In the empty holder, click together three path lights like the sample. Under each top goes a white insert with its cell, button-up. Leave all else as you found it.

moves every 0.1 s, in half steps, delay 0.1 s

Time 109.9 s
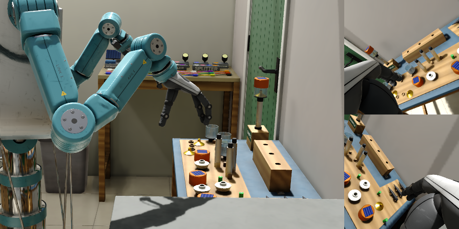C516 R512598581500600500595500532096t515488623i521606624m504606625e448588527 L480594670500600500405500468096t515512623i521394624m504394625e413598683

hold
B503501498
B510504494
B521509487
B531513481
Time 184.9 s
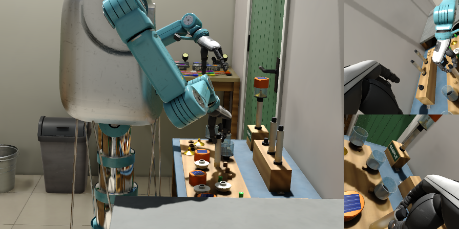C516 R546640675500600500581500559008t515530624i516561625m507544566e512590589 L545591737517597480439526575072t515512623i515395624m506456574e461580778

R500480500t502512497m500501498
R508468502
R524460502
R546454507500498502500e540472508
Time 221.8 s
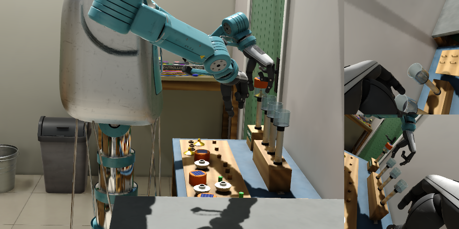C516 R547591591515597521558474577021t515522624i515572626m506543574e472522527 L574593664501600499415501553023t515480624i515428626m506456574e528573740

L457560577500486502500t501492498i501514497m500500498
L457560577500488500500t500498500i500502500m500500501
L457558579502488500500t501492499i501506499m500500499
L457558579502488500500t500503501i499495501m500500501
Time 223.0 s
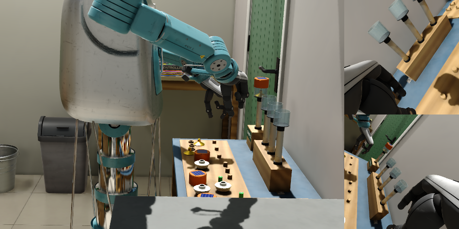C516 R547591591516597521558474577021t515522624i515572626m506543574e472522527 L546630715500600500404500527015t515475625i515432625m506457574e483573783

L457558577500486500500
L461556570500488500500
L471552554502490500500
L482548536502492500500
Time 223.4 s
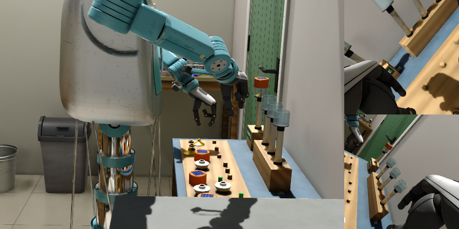C516 R547591592516597521558474577021t515522624i515572626m506543574e472522527 L538641729500600500402500519015t515475625i515432625m506457574e472565790

L490538518500494500500
L496526506
hold
hold
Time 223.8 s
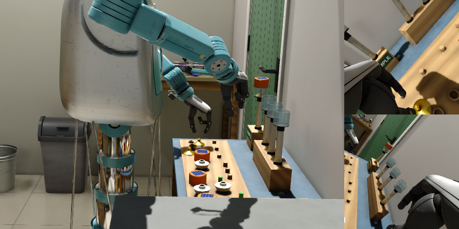C516 R547591591515597521558474577021t515522624i515572626m506543574e472522527 L534650736500600500401500514015t515475625i515432625m506457574e469566789

hold
L502508500
L502516500t500495500i500503500
L500524500t500493500i500505500
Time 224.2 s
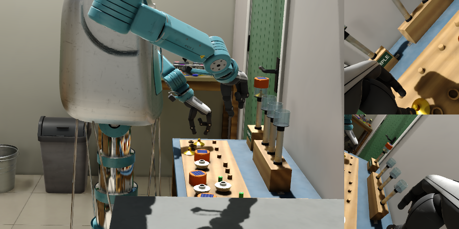C516 R547591591515597521558474577021t515522624i515572626m506543574e472522527 L534652736500600500401500514015t515475625i515432625m506457574e469567788

L500528500
L500526498t500494500i500505500
L500518500t500495500i501505500
Lt500495500i501505500
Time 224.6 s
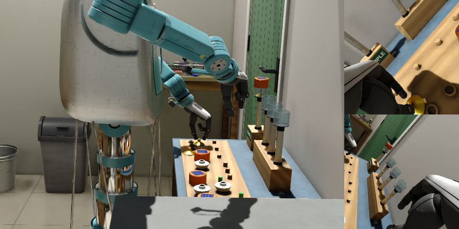C516 R547591591515597521558474577021t515522624i515572626m506543574e472522527 L534657736500600500401500514005t515467625i515438625m506457574e468570786

L500502500t500495500i501505500
hold
Lt500496498i500504498
Lt501492497i501507497m500500497
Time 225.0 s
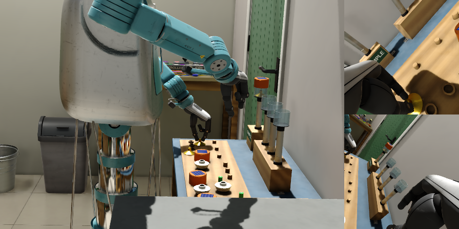C516 R547591591515597521558474577021t515522624i515572626m506543574e472522527 L534658736500600500401500514000t515464625i516441626m506457574e468571786

Lt501489496i502510496
L500498500m500500497
L500486500i501510497m500500497
L502470498m500500497
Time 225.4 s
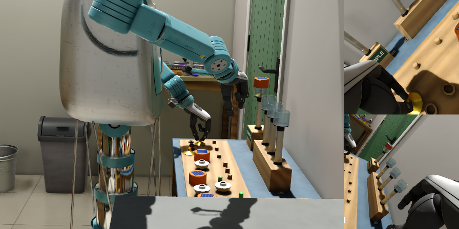C516 R547591591515597521558474577021t515522624i515572626m506543574e472522527 L534657736500600500401500514000t515463624i517442625m506456571e468571786

L512452490m500500497e520476514
L526440478500502500500e530478512
L542432467500506502500m500500497e536490504
L553426459500508502500
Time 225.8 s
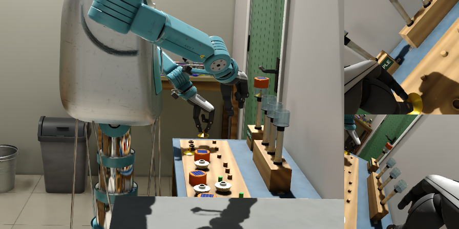C516 R547591592516597521558474577021t515522624i515572626m506543574e472522527 L537648734501600500401501514000t515463624i516442625m507456568e472567788

L557422455500508500500
L559420453500508500500m500500497
L559420453500508500500
L559420453500508500500
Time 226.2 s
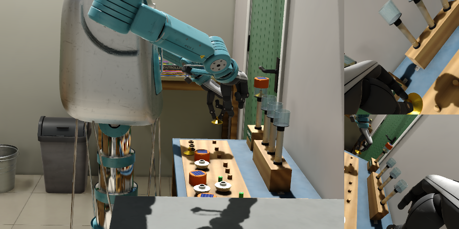C516 R547591591515597521558474577021t515522624i515572626m506543574e472522527 L550630723500600500402500521000t515463624i516442625m507456565e481568786

L559422453500506500500m500499498
L559422453500506500500
L559422453500508498500
L559422453500508498500
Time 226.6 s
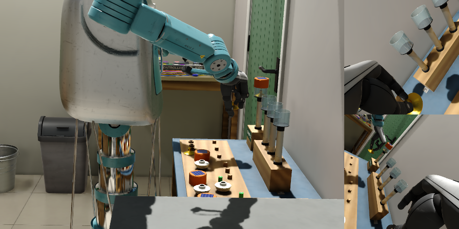C516 R547591591515597521558474577021t515522624i515572626m506543574e472522527 L563613713500600500403500526000t515463624i516442625m507455563e495571780

L559422453500508500500
L561424453500508500500
L569434453500506500500
L575448455500506500500e573476445
